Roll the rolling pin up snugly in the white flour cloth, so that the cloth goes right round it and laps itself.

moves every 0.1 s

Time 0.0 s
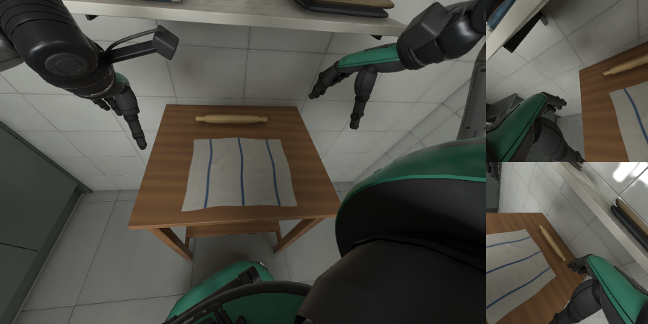C553 R553551330499600500452499588096t515488623i521606624m504606625r487607622l472604602e605571279 L448563320500600500547500412096t515512623i521394624m504394625r487393622l472396602e393532246

hold
B499499495
B497497483
B493494467
B490492452
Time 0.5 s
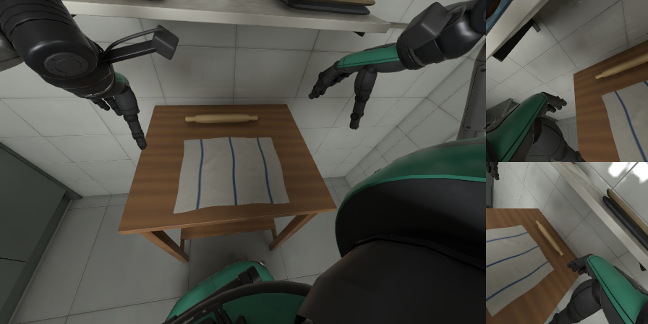C553 R553551330499600500452500588096t515488623i521606624m504606625r487607622l472604602e604570281 L448564320500600500547500412096t515512623i521394624m504394625r487393622l472396602e393532244

B488490440
L502499499 B486489433
B485489430
B486490432
B488491439
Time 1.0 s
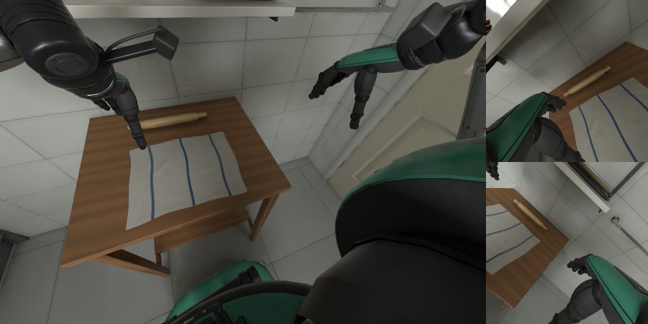C553 R553551330499600500452499588096t515488623i521606624m504606625r487607622l472604602e603571281 L448563320500600500547500412096t515512623i521394624m504394625r487393622l472396602e391532244

B490492450
B493494464
B496496480
R498499500
hold
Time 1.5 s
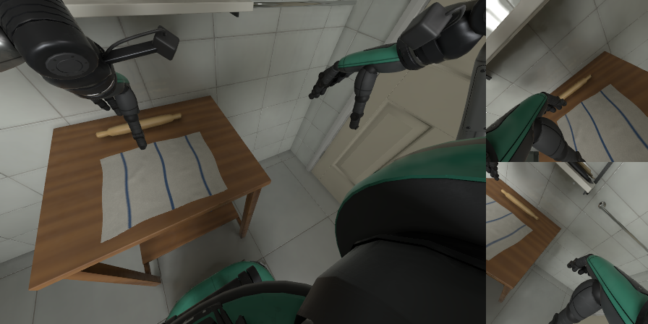C553 R553551330499600500452499588096t515488623i521606624m504606625r487607622l472604602e605571279 L448563320500600500547500412096t515512623i521394624m504394625r487393622l472396602e393532246

hold
hold
hold
R491508503t500502501i500498501m500497500r500497500l500498501e504497496 L496509506502500501500t500498501i500502501m500503500r500503500l500502501
R478518506t500508501i500492501m500492500r500492500l500494503e505496495 L491519513504500502500t500492501i500508501m500508500r500508500l500506503
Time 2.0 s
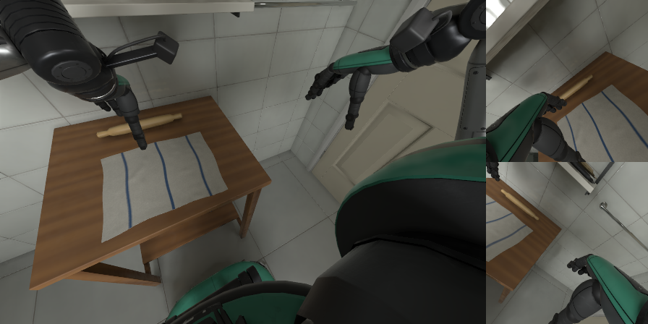C553 R550554331499600500453499588096t515489623i521604625m504605625r488605622l472603603e606570278 L447566322499600502547502412096t515511623i521396625m504395625r488395622l472397603e393533246

R467527509t500511501i500489501m500488500r500488500l500492504e504495497 L486529520504500502500t500489501i500511501m500512500r500512500l500508504
R461531512t500512500i500487500m500488500r500488500 L482533525504500503500t500488500i500513500m500512500r500512500
R459534512t500512500i500489500m500488500r500488500l501495502 L481535527505500503500t500488500i500511500m500512500r500512500l500504502
R459536510t500512500i500489500m500488500r500488500l501493503 L481534528505500502500t500496500i500502500m500501500r500506500l501506503
R459537507t500514500i500488500m500488500r500488500l500488503 L480531530505499502500t500485500i500507500m500505500r500505500l501508503
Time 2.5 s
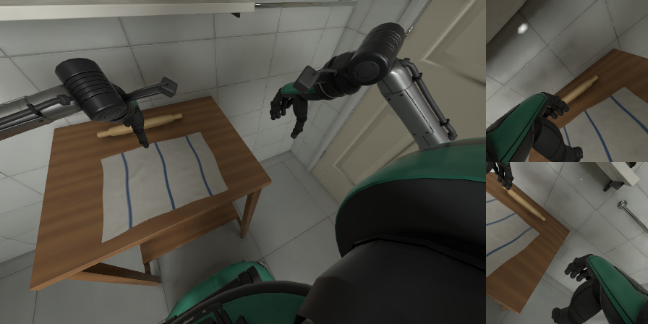C553 R530571337500600500453500588061t515508624i521585626m504585625r488585622l473592608e608564281 L438583336495599509547511412070t515495624i521411626m504410625r488412622l472407608e394541245

R460536504t500513500i500489500m500488500r500488500l500485502 L478527531505499503500t500497500i500503500m500504500l500505502e506510506
R466532501t500511500i500490500m500489500r500490500l500487500 L480521529504500503500t500490500i500505500m500504500l500503501e506506506
R473528498t500506500i500497500m500498500r500495500 L482515526504500502500t500503500i501500500m500502500e506505506
R476527495500500501500t500498500i500498500m500499500l500501500e495483518 L484512524504500501500i500499500
R474532492t500501500i500498500m500498500r500499500l500498500e484516515 L481512528504500502500i500499500
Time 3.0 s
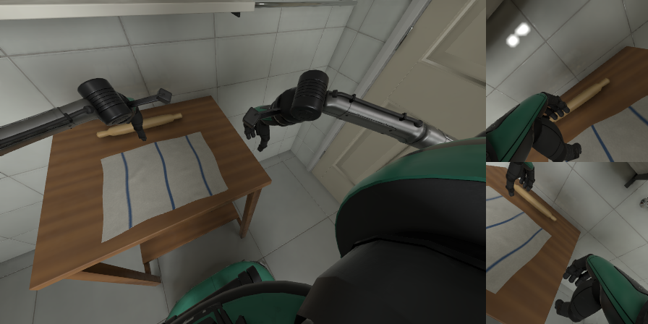C553 R515586337500600500453500588040t515520624i521575626m504576625r488574622l472577609e608550292 L429592350492598515547517413060t515489625i521415626m504414625r488414622l473412610e397545249

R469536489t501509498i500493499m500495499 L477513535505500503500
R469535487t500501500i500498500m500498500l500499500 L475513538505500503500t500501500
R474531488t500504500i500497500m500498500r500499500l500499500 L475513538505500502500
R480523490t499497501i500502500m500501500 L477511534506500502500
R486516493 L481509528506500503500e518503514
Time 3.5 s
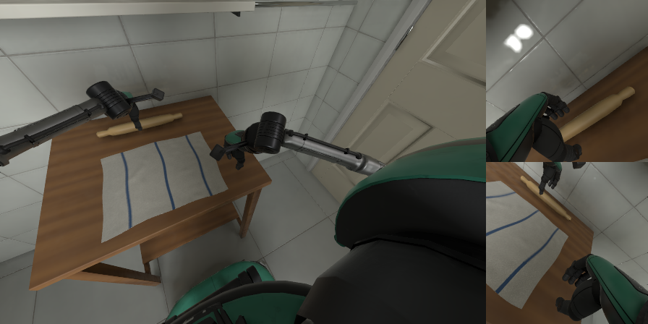C553 R500604331500600500453500588033t515523624i521571625m504572625r488573622l472575609e596571294 L415600371487596524546527415062t515491624i521415626m504414625r488414622l473412610e406549256

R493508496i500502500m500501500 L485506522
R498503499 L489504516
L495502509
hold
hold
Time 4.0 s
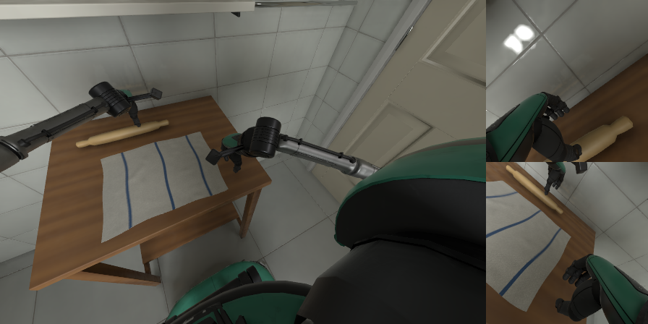C553 R498605331500600500453500588036t515522624i521572625m504573625r488573622l472575609e594573294 L411602377486596526545529416062t515491624i521415626m504414625r488414622l473412610e412549260

hold
hold
L493499492
L485499483
L477498474
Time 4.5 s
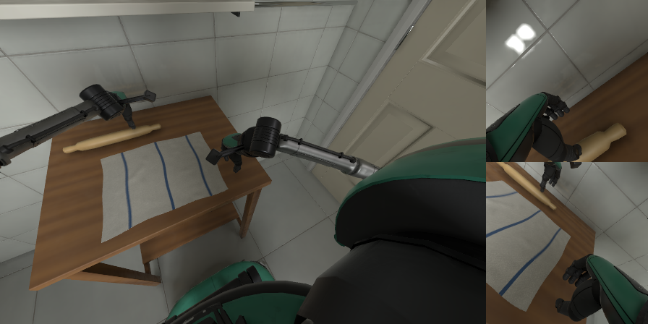C553 R498605331499600500453500588036t515522624i521572625m504573625r488573622l472575609e594573294 L407601372486595526545530416062t515491624i521415626m504414625r488414622l473412610e408549257

L474498470
R500500499 L476499472e473496474
L482499478
L491499488
L497500496
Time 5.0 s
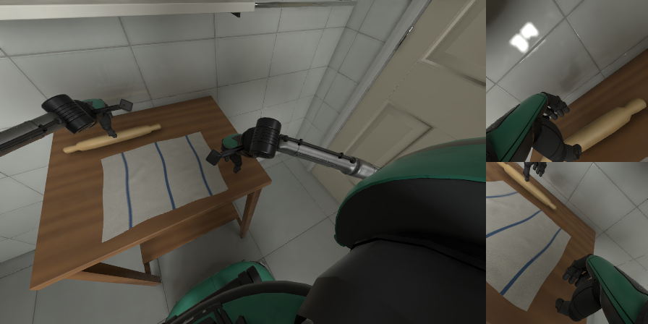C553 R498605331500600500453500588036t515522624i521572625m504573625r488573622l472575609e594573294 L398601361486595526545530416062t515491624i521415626m504414625r488414622l473412610e395548246

hold
hold
hold
hold
L500505500
L500514500
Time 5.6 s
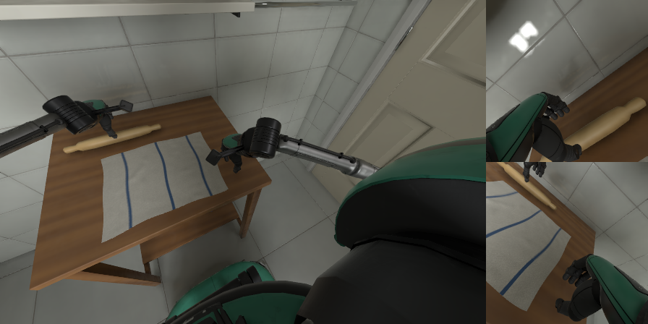C553 R498605330500600500453500588036t515522624i521572625m504573625r488573622l472575609e594573294 L398603362486596526545530416062t515491624i521415626m504414625r488414622l473412610e396549246

L500519500
L500519500
L500515500
L500510500
L500505500
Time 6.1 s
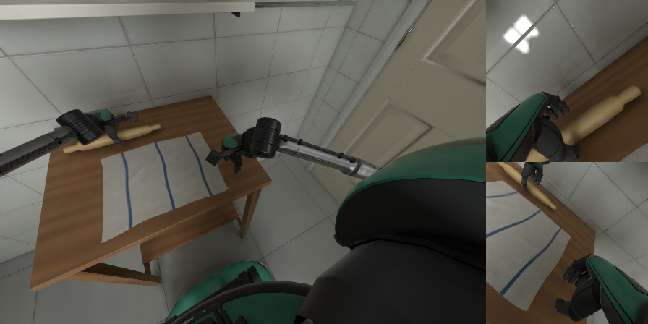C553 R498605330500600500453500588036t515522624i521572625m504573625r488573622l472575609e594573294 L398611362486596526545530416062t515491624i521415626m504414625r488414622l473412610e398553246

hold
hold
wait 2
L500501500
hold
hold
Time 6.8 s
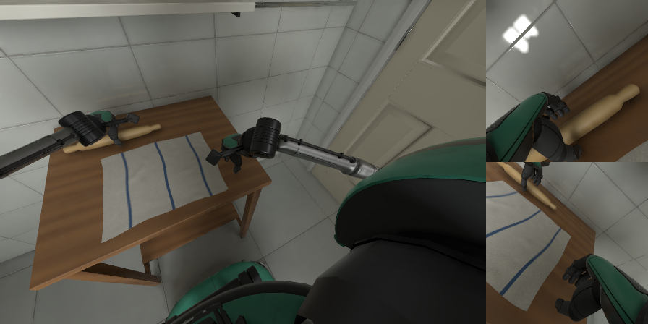C553 R498605330500600500453500588036t515522624i521572625m504573625r488573622l472575609e594573294 L398611362486596526545530416062t515491624i521415626m504414625r488414622l473412610e398553246

hold
hold
L499501500
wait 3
L501501500t500495500i500505500m500506500r500506500l500503500
L500502500t500489500i500511500m500511500r500511500l500509500
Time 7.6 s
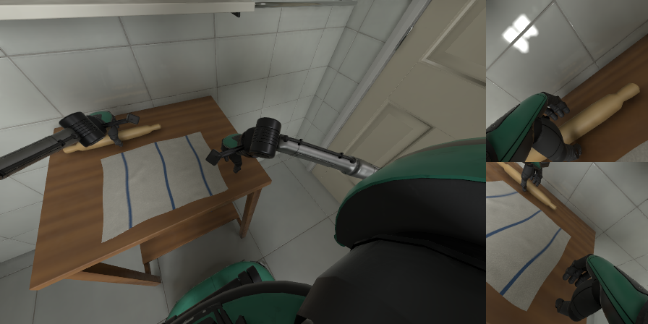C553 R498605330500600500453500588036t515522624i521572625m504573625r488573622l472575609e594573294 L398612362486596526545530416057t515489625i521417626m504418625r488417622l473415610e398554246

Lt500489500i500512500m500512500r500512500l500509499
Lt500489500i500512500m500512500r500512500l500509499
Lt500501500i500505500m500505500r500506500l500507500
Lt500493499i500504499m500502499r500506500l500508500
Lt501482495i500509497m500504498r500505500l500507500
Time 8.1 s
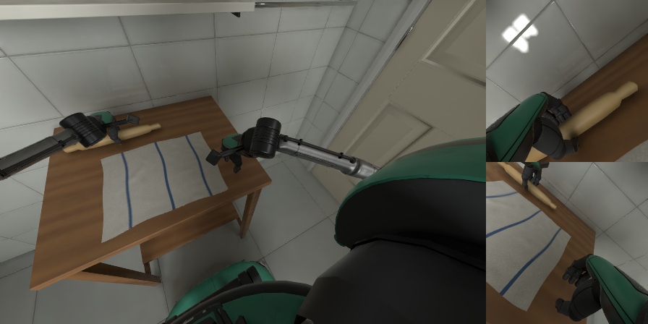C553 R498605330500600500453500588036t515522624i521572625m504573625r488573622l472575609e594573294 L397612362486596526545530416033t515478624i521430625m504430625r488431622l473429609e398554247

Lt503469491i499516496m500508498r500505500l500505500
L501498500t502471491i499516496m500508498r500505498
L503488498498500498500t502472491i499517496m500508498r500506498l500502500
L507478496496500497500i500518495m500509498l500502500
L518473488495501497500t501471490r501504499
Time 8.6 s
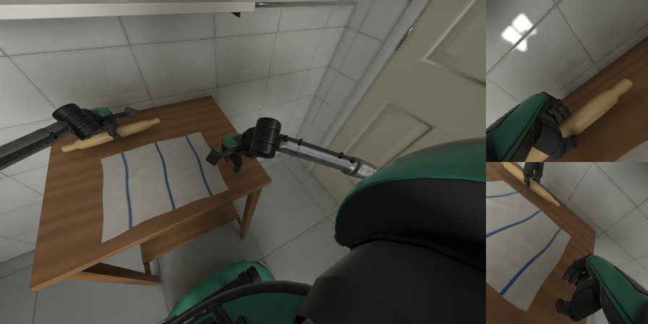C553 R498605330500600500453500588036t515522624i521572625m504573625r488573622l472575609e594573294 L400607360488597522546525415030t516476624i521431625m504432625r487433621l473434609e397552246

L530476479495501497500m501508497
L538485473495501498500t501472491i499517495e490491491
L542494471495501498500t500473491i499516495e493495493
L544499470494501497500t500474492m500507498e496499495
L544500469494501496500t500475492i500515496r500503499e498500497
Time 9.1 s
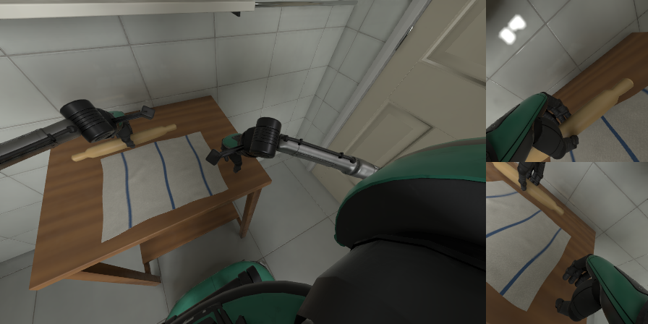C553 R498605330500600500453500588036t515522624i521572625m504573625r488573622l472575609e594573294 L421602345493599514545515412030t516476624i521431625m504432625r488433621l473434609e393548242

L544499469494501497500e500500499
L544500469494501497500t500476492e502502502
L544504470494501497500e504504504
L541509472495501497500e505507505
L531516479e506509504
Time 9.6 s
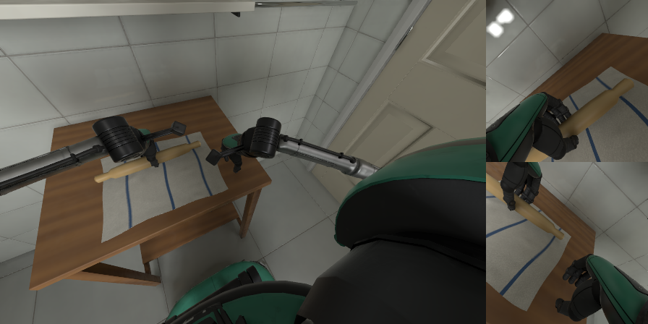C553 R498605330500600500453500588036t515522624i521572625m504573625r488573622l472575609e594573294 L441603330498600505544506411030t516476624i521431625m504431625r488433621l473434609e394550243

L519523487498500499500
L509521493
L504514497
L502506498
L501501499
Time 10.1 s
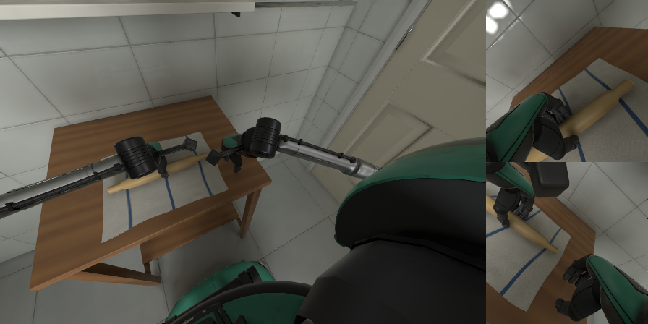C553 R498605330500600500453500588036t515522624i521572625m504573625r488573622l472575609e594573294 L447612326499600504544504410030t516476624i521431625m504432625r488433621l473434609e396554243

Lt499476493i499514496m500507497
hold
L500500500t499482495i500511497m500505498r500502500
Lt500494499i500504499m500502500r500501500
Lt501500500i500499500m500499500r500499500l500499500
Lt500501500m500499500r500499500l500498500
Lt500501500i500498500m500498500r500498500l500497500
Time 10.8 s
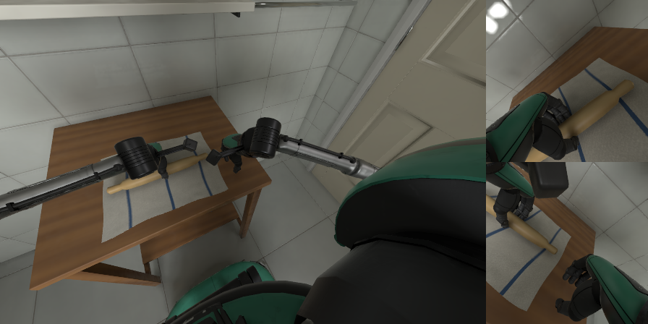C553 R498605330500600500453500588036t515522624i521572625m504573625r488573622l472575609e594573294 L447612326499600504544504410033t516479624i521430625m504430625r487432621l473433609e396555243

Lt500502500i500498500m500497500r500497500l500497500
Lt500505500i500494500m500494500r500493500l500493500
Lt500507500i500493500m500493500r500491500l500488500
Lt499505500
Lt499502500
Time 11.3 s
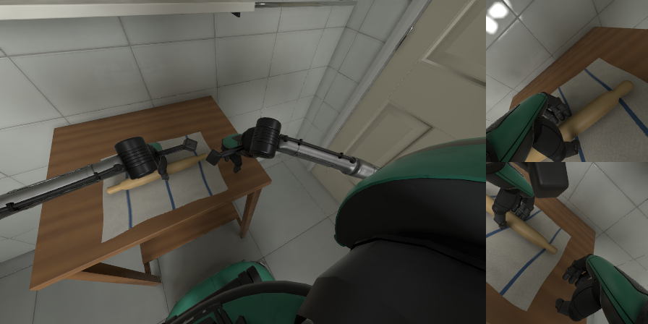C553 R498605330500600500453500588036t515522624i521572625m504573625r488573622l472575609e594573294 L447612326499600504544504410047t516485624i521422625m504423625r487423622l473421609e396555243

Ll500498500
hold
L500498500
L500491500
L499482499t500497500i500503500m500503500r500503500l500502500
L496475490499499500500t500494500i500505500m500505500r500505500l500504500
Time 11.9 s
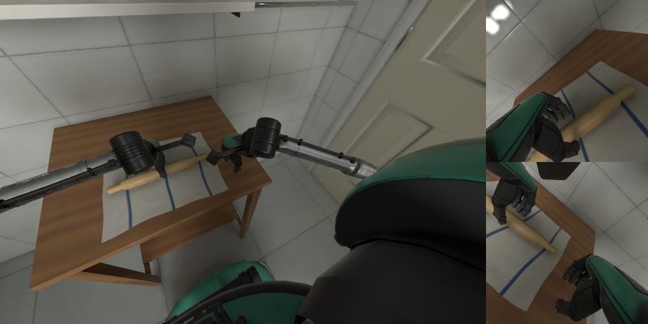C553 R498605330500600500453500588036t515522624i521572625m504573625r488573622l472575609e594573294 L446607326499600504545504411045t515484624i521423625m504424625r487423622l472420609e395553243

R499500499 L492474479i500505500m500505500r500505500
R494501495 L487484468499499499500t500497500i500502500m500501500l500504500e482489477
R487502489 L484495461499499499500t501489498i500506499m500503499
R481504484 L483500458t500499500i500502500m500501500
R477505482 L483503457498499500500t500492498i500505499m500503499
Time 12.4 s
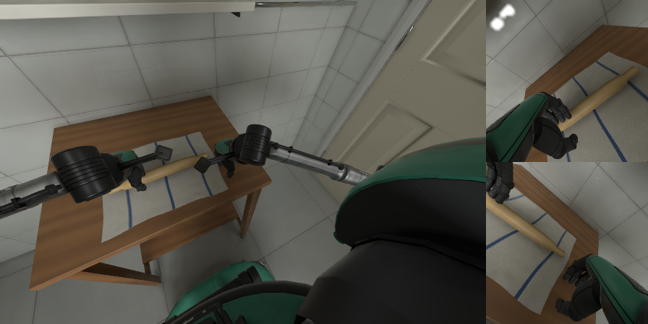C553 R492607326500600500453500588036t515522624i521572625m504573625r488573622l472575609e589578294 L439602307500600503546503411031t516475624i521430625m504428625r487427622l472425609e386549229

R475506480 L485508458t499504501i500498501m500499501
R475505480500499499500 L487514461498499499500i500498500
R480505484 L491517471
R486503489 L494517481i500499500e498500484
R493502494 L498511491499500500500
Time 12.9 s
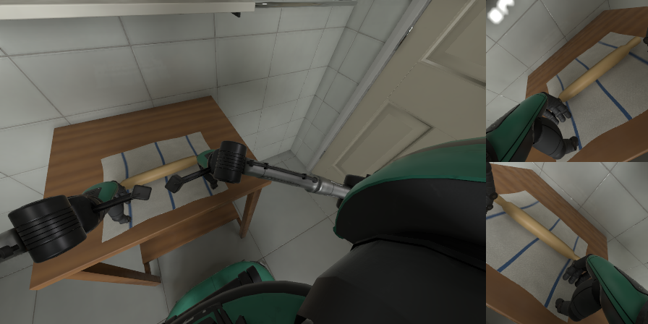C553 R482609317501600500452501588036t515522624i521572625m504573625r488573622l472575609e577587294 L433610291500600501547500412035t515478624i521428625m504427626r487427622l472425609e381549213

hold
hold
hold
R500501500 L500500500
R501507498500500501500 L500507501
R502514497 L499513502499500500500
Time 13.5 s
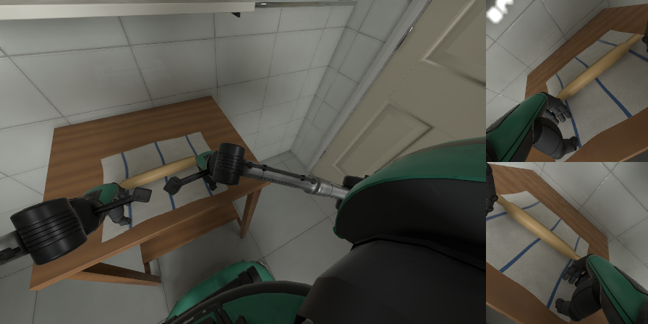C553 R482611317500600500452500588036t515522624i521572625m504573625r488573622l472575609e576587293 L433611291500600500547500412036t515478624i521428625m504427626r487427622l472425609e381550213

R502515497 L500514501
R501511498 L500510500
R500507499 L500507499
R500506499 L499506499
L499507499
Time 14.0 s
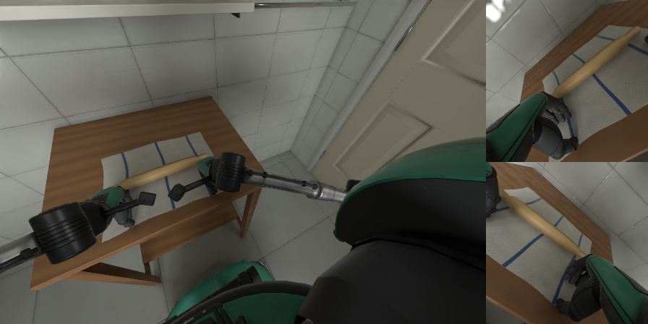C552 R482615317500600500452500588036t514522624i521572625m504573625r488573622l472575609e578587292 L433615292500600500547500412035t515478624i521428625m504428625r487427622l472425609e381552213

Rt501499500
R500505500m500499500 L499506499
Lm501500500
Li500499500
Rt501499501m500500501 Lt501500500
hold
Rt502499501 L500505499499499500500t501501500m500499500
Rt501502500i500498500m500497500r500497500l500497500 Lt501497500i500501500m500502500r500503500l500502500
Rt501505500i500495500m500495500r500495500l500495500 Lt500495500i500504500m499504500r500505500l500504500
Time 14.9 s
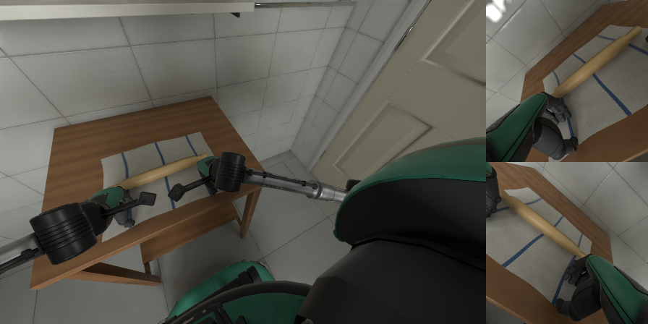C552 R482615317500600500452500588035t514522625i521572625m504572625r488572622l472574609e578587292 L433615292500600500548500412035t514478624i521428625m505428625r487428622l472425609e381552213

Rm500495500r500495500l500495500 L499505499499500500500r500505500l500504500
R500504500t501505500i500495500m500495500r500495500l500495500 L499504500t501495500m500504500r500505500l500505500
Rt501506500i500495500m500495500r500495500l500495500 Lt501495500i500504500m500505500r500505500l500505500
Ri500495500m500495500r500495500l500495500 L499505500t501494500r500505500l500505500
R500505501t501506500i500495500m500495500r500495500l500495500 Li500504500m500505500r500505500l500506500
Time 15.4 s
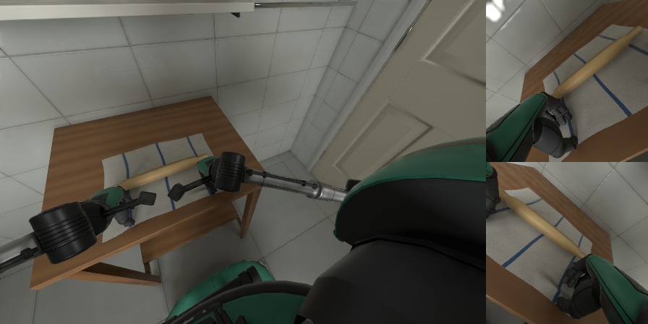C552 R482615317500600500452500588023t514526625i521564625m504564625r488564622l472566609e578587292 L433615292500600500547500412028t514476625i521433625m504435625r487436622l472433609e381552213

Rt501506500i500495500m500495500r500495500l500495500 Lt501493499i500504500m500505500r500505500l500506500
Rt501502500i500495500m500495500r500495500l500495500 L498504500t501492499i500504500m500505500r500505500l500506500
R500504501i500495500m500495500r500495500l500495500 Li500505500m500505500r500505500l500506500
Ri500494500m500495500r500495500l500495500 L499505500t500495500m500505500r500505500l500506500
Ri500494500m500495500r500494500l500495500 Lt500496500i500504500m500505500r500505500l501506500
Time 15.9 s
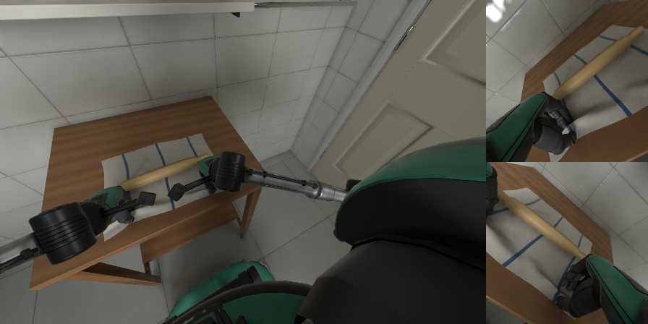C553 R482615316500600500452500588015t515527625i521557626m504556626r488556622l472558609e578587291 L433615292500600500548500412013t515468624i521438625m504442625r487444622l472443610e381552213

R501505500i500493500m500495500r500494500l501495500 Lt500496500i500505500m500505500r500505500l501506500
Ri500493499m500494500r500494500l501495500 Lt500495500i500505500m500505500r500505500l500506500
Ri500493498m500494499r500495500l500495500 Lt500494500i500505500m500505500r500505500l500505500
Rt500505499i500497499m500499499l500495500 Lt500494500i500505500m500505500r500505500
Rt500510498i500497499m500499499 Lt500493500i500506500m500505500
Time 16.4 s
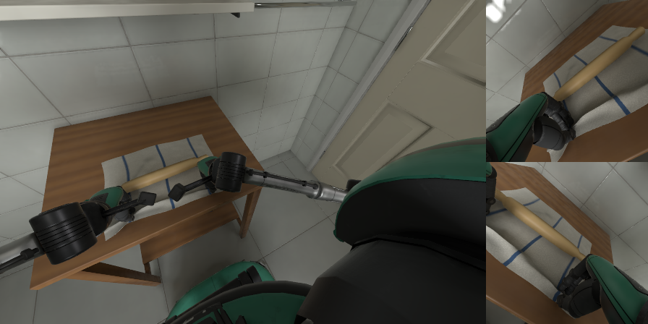C552 R482615317500600500452500588005t515528625i521548625m504548625r488548622l472550609e578587292 L433615292500600500548500412002t515464625i521443626m504450626r487451622l472451610e381552213

Rt501515496i499495498m500499499 Lt500492500i500506500
Rt501516496i499493498m500497499 Lt500491499i500507499
Rt500499501i500501500m500500501 L499505500t500490498i500507498
Rt501505499i500498499 Lt501488496i499506498m501504498
R500505501t501511497i499494498m500498499 Lt501483494i499508497m501505497
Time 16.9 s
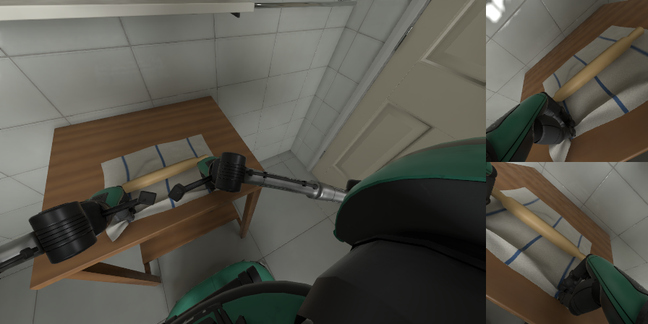C552 R482615317500600500452500588000t515534624i521548625m504548625r488547622l472549609e578587292 L433615292500600500547500412000t515462626i522448626m504451626r487453622l472451610e381552214

Rt502515495i499492497m500497498 L499504500t502479492i499510496m501506497
Rt502515496
L499504500
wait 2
Rm501497499
R500504501 L499503500
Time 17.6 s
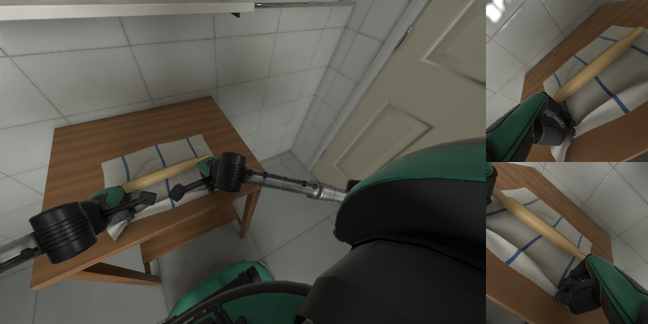C552 R482615317500600500452500588000t515535624i521548625m504548625r488547622l472549609e578587292 L433615292500600500548500412000t515461626i522448626m505452626r487453622l472451610e381552214

R499500502500501499500 L499499500
R498494503 L498492502
R496483507 L496483507
R495476510t502514495 L494476510
R496483508 L496483507
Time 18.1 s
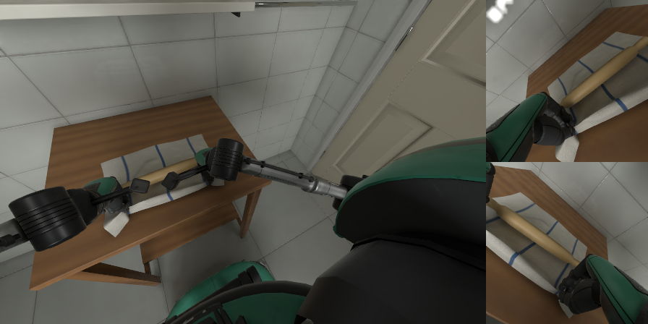C553 R481608319500600500453500588000t515536624i521549625m505547625r488547622l472549609e574587294 L431607295500600500548500412000t515461625i523448626m505452626r487453622l472451610e381550214

hold
hold
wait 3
R499498502 L499498502
R493490512501500500500 L493490513
R486482525 L486483526501500500500
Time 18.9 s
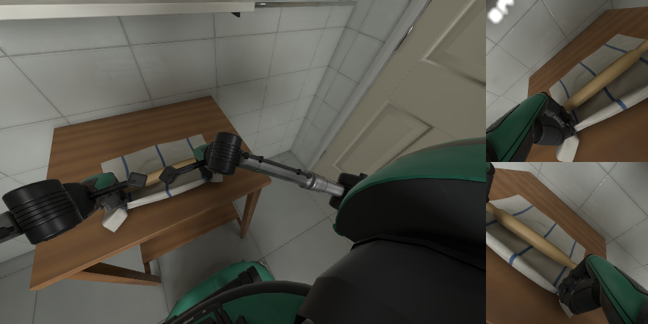C553 R480607320500600500453501588000t515536624i521549625m505547625r488547622l472549609e572587296 L431607296500600499548499412000t515461625i523448626m505452626r487453622l472451610e381548215

R481485535 L481486536e501491515
R478495540 L478494540
R479504540 L478503539
R480509536 L480509536
R484515529 L483515530
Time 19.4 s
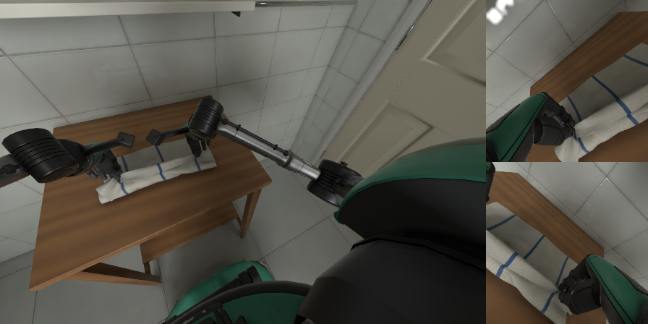C553 R469603341501600500453501588000t515536624i521549625m505547625r488547622l472549609e559585302 L420603317500600500548500412000t515461625i523448626m505452626r487453622l472451610e383547224

R488518523e491498503 L487518523
R492518516e496499501 L491518515
R495515509e498501499 L495515509i498509496
R497510504t501508497i500498499m499503500r499505500l499506501e500502498 L497510504t501489496i498503498m499499498r500494501l499495500
R499505502t500497500i500511502m499514501r500512500l498513501 L499505502t500504499i499492500m499486501r500488501l498486501
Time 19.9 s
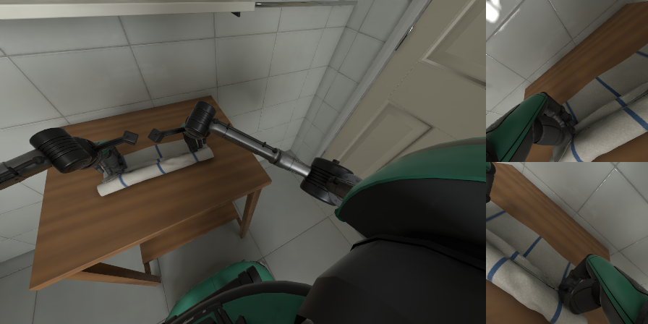C553 R464611349500600500453500588000t515536624i521549625m504548625r487548622l472550610e556585303 L415611325500600500548500412000t515460625i522447626m504451626r487452622l472450610e386550228

R499501503t500490500i500518501m500518500r499520500l499519501 L499500503t500515499i499485500m500483500r499480500l499480500
R498498504t500488501i500517500m500514500r500516500l500515500 L498498504t500518499i499485500m501487499r500486499l500485500
R497493505i500514498m500510500r500511500l501508499 L497493505t500513500i500489500m500490499r501493499l501493499
R498488505t500496500l502505499 L497488504t500505500r501495500l501495499
R499482502i500504500 L499482502r500496500
